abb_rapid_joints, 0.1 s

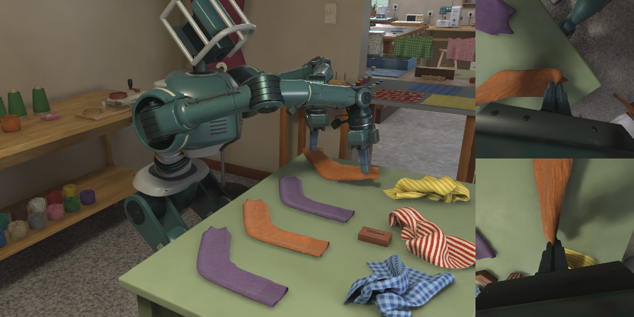R joints 110 -13 -113 57 -70 74 -113, 524 115 862, 20 0 -98, 2 100 0, 3. L joints 106 62 -96 135 -78 91 -73, 315 214 860, -1 0 -100, -57 82 1, 3. Torso joints 244. Base. Camera 884 -1115 1362, -51 78 -35, 84 54 -2
T_ROB_R: MoveAbsJ [109.6,-12.9,-112.7,57.3,-69.5,74.4,-113.2], vmax, fine, tool0;
T_ROB_R: g_MoveTo 3.4;
T_ROB_L: MoveAbsJ [106.0,62.0,-96.1,134.7,-78.4,90.7,-72.7], vmax, fine, tool0;
T_ROB_L: g_MoveTo 2.9;
Set_torso [244.2];
Set_base [0.0,0.0,0.0];

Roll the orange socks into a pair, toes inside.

T_ROB_R: MoveAbsJ [111.6,-10.9,-111.7,59.0,-68.9,75.7,-113.6], vmax, fine, tool0;
T_ROB_R: g_MoveTo 0.9;
T_ROB_L: MoveAbsJ [107.7,59.6,-94.2,133.6,-75.3,92.1,-71.1], vmax, fine, tool0;
T_ROB_L: g_MoveTo 1.0;
Set_base [0.0,-0.1,0.0];
